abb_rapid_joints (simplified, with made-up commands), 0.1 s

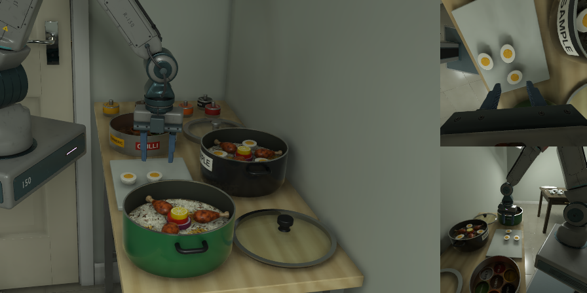R joints 15 22 31 128 -19 35 -77, 433 81 112, 0 0 -100, 95 30 0, 52. Torso joints 510. Base. Camera 886 -1059 668, -23 89 -39, 96 28 7
MoveAbsJ [15.3,21.5,31.4,127.9,-19.0,35.1,-77.3], v10, fine, tool0;
g_MoveTo 51.8;
Set_torso [509.7];
Set_base [0.0,0.0,0.0];

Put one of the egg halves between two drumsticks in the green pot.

MoveAbsJ [7.3,24.8,29.1,130.0,-23.7,30.5,-69.6], v400, fine, tool0;
